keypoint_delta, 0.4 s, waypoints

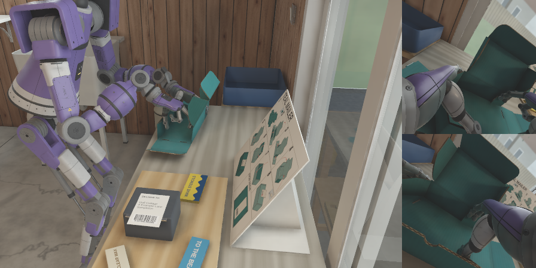R -84 596 1198, 19 98 -5, 95 -19 -23, 80, tips 15 1 125, 25 96 125, 6 95 125, -10 40 66. L -53 591 1326, 6 46 -88, -99 -12 -12, 96, tips 17 37 106, 21 -131 106, 4 -130 108, -12 -131 104. Base. Camera 646, 0 47 88, 100 -1 0

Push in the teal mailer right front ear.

R500500501495501501504500498t502495500i499499501m501500500r500500500 L498509498503505502504497501t484497500i500504503m500501500r500500500 B500500500
